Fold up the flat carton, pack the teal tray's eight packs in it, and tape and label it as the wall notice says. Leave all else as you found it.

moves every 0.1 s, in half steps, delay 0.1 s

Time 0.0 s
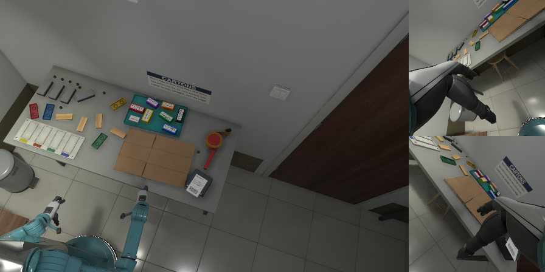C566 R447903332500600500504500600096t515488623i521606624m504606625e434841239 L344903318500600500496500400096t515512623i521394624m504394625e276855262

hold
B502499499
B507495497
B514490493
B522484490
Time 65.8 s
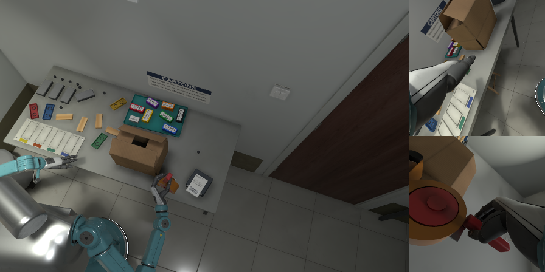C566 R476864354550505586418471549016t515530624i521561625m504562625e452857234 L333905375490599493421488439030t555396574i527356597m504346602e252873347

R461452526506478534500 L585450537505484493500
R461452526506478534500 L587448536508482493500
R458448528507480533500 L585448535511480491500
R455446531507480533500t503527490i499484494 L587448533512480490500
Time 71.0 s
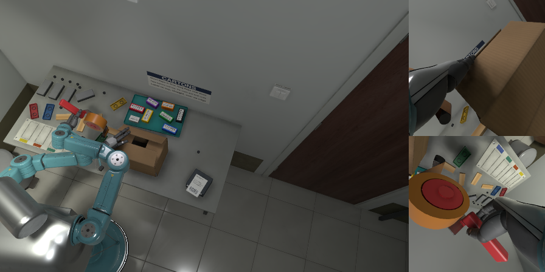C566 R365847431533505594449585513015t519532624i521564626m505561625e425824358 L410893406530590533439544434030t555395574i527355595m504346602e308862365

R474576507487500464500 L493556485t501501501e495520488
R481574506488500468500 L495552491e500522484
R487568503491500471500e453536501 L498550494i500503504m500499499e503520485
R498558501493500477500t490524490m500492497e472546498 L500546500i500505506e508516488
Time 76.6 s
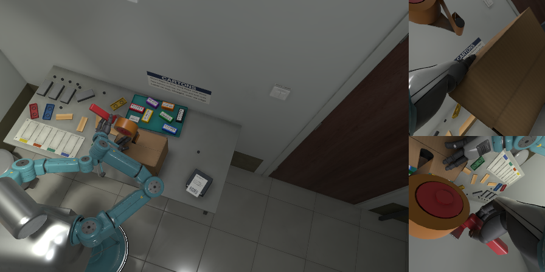C566 R414829415528503596437576516016t513532624i522563625m504563626e467836329 L410907403532589533440546435030t557396574i526357597m504346602e308867361

R601510471498500494500t497524491i498480492m500488495 Lt500501501i501504504m501505505
R597516472 Lt500501501m501506506
R590528475496502493500
R578538477496502490500 Lt500500501m500505505
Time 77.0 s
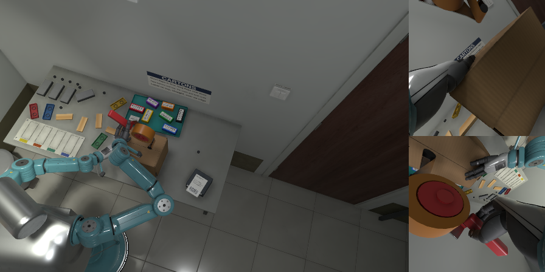C566 R433832409528503596438577516016t513532624i521563625m504562626e476834315 L410907404532589533440546435029t555396574i528357597m505347602e307867362

R556538486496500490500 Lt499500501
R538532491496500493500 Lt500501501i499504505
R519520497498500494500 Lm500505505
Lt501501501i500504504
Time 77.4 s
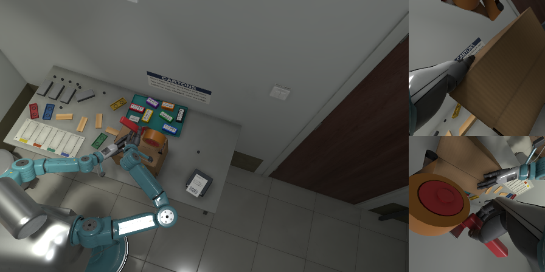C566 R443839406529504596442581514016t514531624i521563625m504562626e480833302 L410907404532589533440546435029t554396574i527357597m505347602e307867361

Rt497524490i499479491 Lt500500501i500504504
Lt502501501
Lm500506506
hold
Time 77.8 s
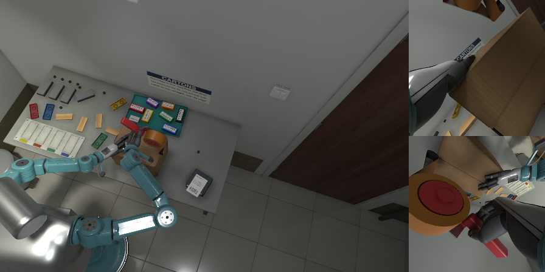C566 R443839405529503596443581514016t514531624i522563625m504561626e480833301 L410907403532589533440546435029t555396574i526357597m504347602e307867361

R501502504
R502502506 Lm500506507
Lt501501501i500503504m500505506
Lm500506507
Lm500506506
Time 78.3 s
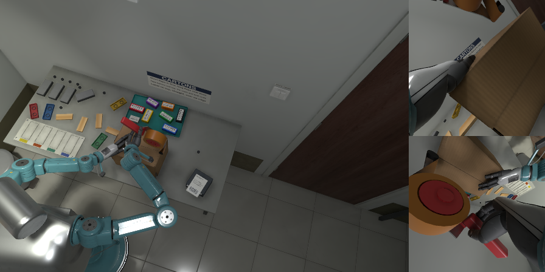C566 R443840406529503596443581514016t514531624i522563625m504561626e480833302 L410907403532589533440546435029t555396574i527357597m504347602e307867362

Lt502501501
R501512502500500503500
R503532503505500512500
R504540502507500520500 Lt502501501m501505506
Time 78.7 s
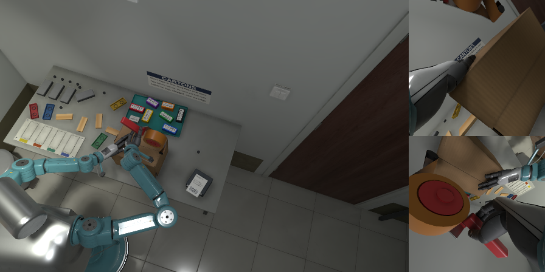C566 R443840406529503596442580514016t514531624i522563625m504561626e480833301 L410907403532589533440546435029t556396574i526356597m504347602e307867361

R503530500508500528500 Li501503503
R503516500509502532500
R501510502509502535500 Lt500501501
R501508502509500535500t499525490i498481492
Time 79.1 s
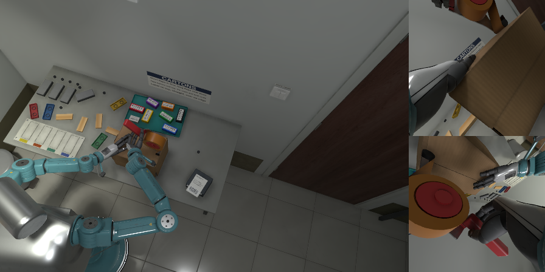C566 R444846406529503596428566520016t513531624i522562625m504561626e481834295 L410907403532589533440546435030t557396574i527356597m504346602e308867361

R503506503510500533500
R503506503510502533500
R501508502510502536500t505526491i499484493m501488494 Lt501501501
R501506502509500532500 Lt500500501
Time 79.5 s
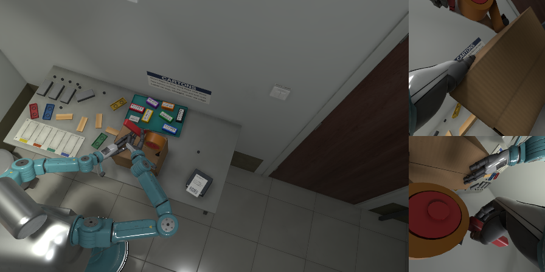C566 R444847406529503596414544525015t507530623i521559624m504563626e482834291 L410907404532589533440546435030t555396574i527357597m505346602e307867362

R498506501507500526500t510526491i500485494m501487494 Lm500505505
R494506505504500517500 Lt501501501
R487506509t513527491i499487495 Li500503503
R479504510500502503500t515527491i498488495
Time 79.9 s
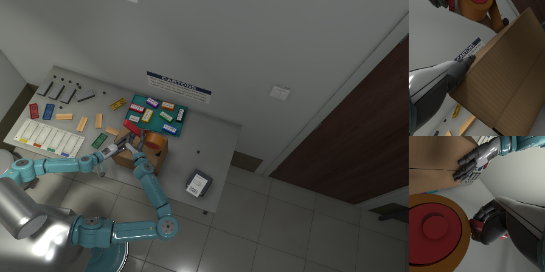C566 R443848406528502596407525527014t504530623i522556623m506563625e482836289 L410907403532589533440546435029t555396574i527357597m504347602e308867361

R474500512
R465502514t517527491
R456502517500498503500e488528535
R448504519t518527491i499489495e484534540 Lm500506506
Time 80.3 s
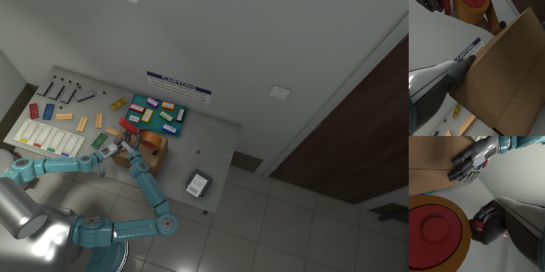C566 R437848408529503596407525528015t505530623i521556624m506563625e480842294 L410907403532589533440546435030t556396574i527357597m505347602e307867362

R445502521e478540545
R442504521500500503500t520527490e475542548
R443502520 Lm499505506
R456502517t521528490m498486494 Lm499506506
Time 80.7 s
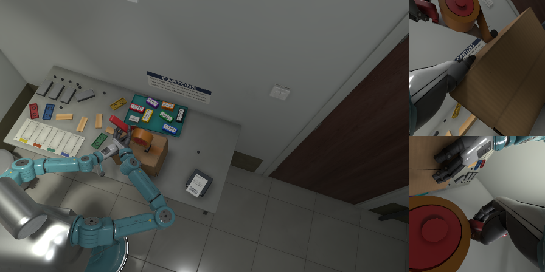C566 R423849412529503596407524527015t505530623i521556624m506563625e474851306 L410907403532589533440546435029t556396574i527357597m505347602e307867362

R479502510 Lm499506506
Rt522528489
hold
R503504503501500504500 Lm500506507
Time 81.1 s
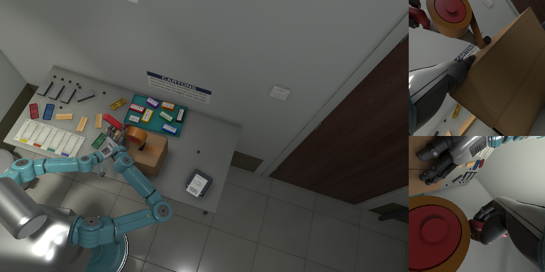C566 R419848413529503596407525527015t506529623i521556624m504563625e473853309 L410907403532589533440546435029t556396574i527357597m504347602e307867362

hold
hold
R497502505t522528490i499490496 L497486503i499502503
R491502508 L498454494t500501500
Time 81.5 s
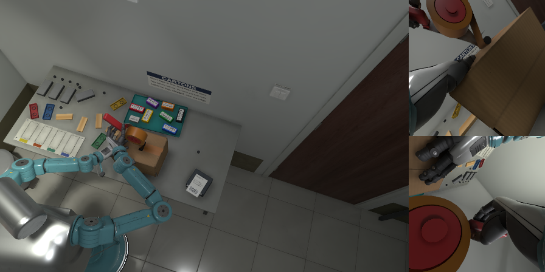C566 R419848414529503596407525527015t506529623i521556623m504563625e473853309 L410907403532589533440546435029t556396575i527357597m505347602e307867362

R487502509503500503500 L496454459497490505500t500499500i499501501e500478513
R480502507 L491476416494480505500i500499498m500497497e510492499
R464502510 L488492394494476505500m500495494e521512485
R446502517501498502500i499491496m500487495 L491498397494478505500i501498498m500495494e527524474
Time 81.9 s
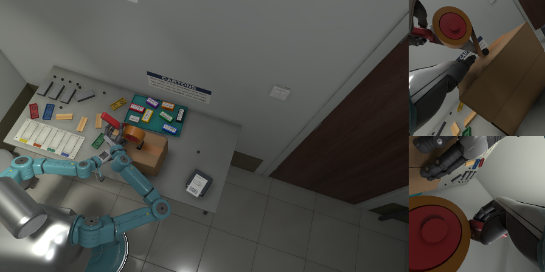C566 R414848416529502596407525528015t506529623i521556624m504563625e469856313 L407900389525591533446541426028t556396575i526358598m504350605e308865362

R436504524 L492500436495486504500e521518479
R435504522500500500500
R435504522t522527490i499491496 L500502497
R435504522500500500500
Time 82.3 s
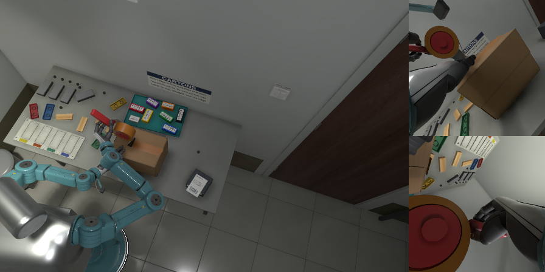C566 R402848420528501596407526527015t506529623i521556624m505563626e462860321 L406900381521592532450539422029t556396575i527357597m504347602e311868360

R438504520500500500500
R441504517499500498500
R448504516497500497500
R455504515498500494500
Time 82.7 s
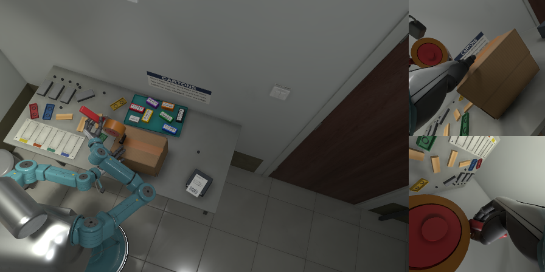C566 R388849424529502596409530527016t506529623i521556624m505563626e449863333 L406900381521592532450539422029t556396575i527357597m504347602e311868360

R465504512498498489500
R475504508494498481500 L500502500
R487500503492498475500 L500514500e499514490
R497498503491500471500 L500528500
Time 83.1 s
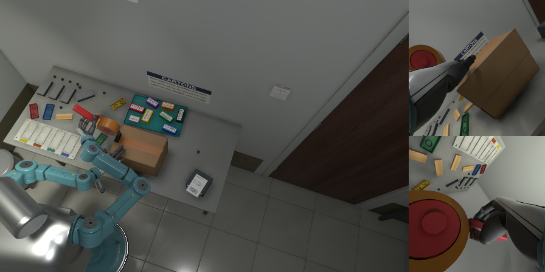C566 R382850426528502596414545524016t510529624i521558624m505563625e445860339 L406901381521592532450539422029t556396575i527357597m504347602e311869359

R501498502490500467500 L500536500
R500496500490498467500t518529489i498488495 L500536500
R500498500490498467500 L500536500
R501498502489500469500i499486494 L499538498i500501501
